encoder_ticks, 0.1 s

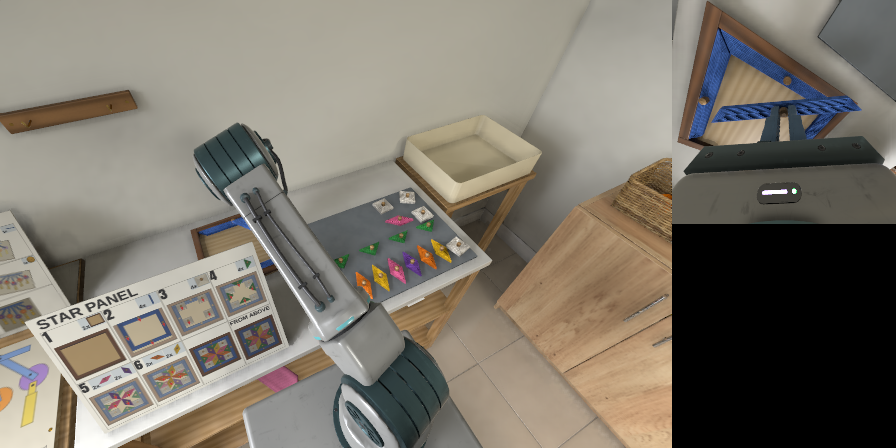R joints -18 57 -20 82 23 46 42, 658 58 75, 0 0 -100, -79 -62 0, 11. Torso joints 569. Base. Camera -5 117 798, 60 -28 -75, -43 -90 0
1841,2695,1818,2976,2315,2570,2523,11,569,0,0,2048

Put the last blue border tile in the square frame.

1787,2709,1796,2953,2345,2586,2654,0,569,0,0,2048
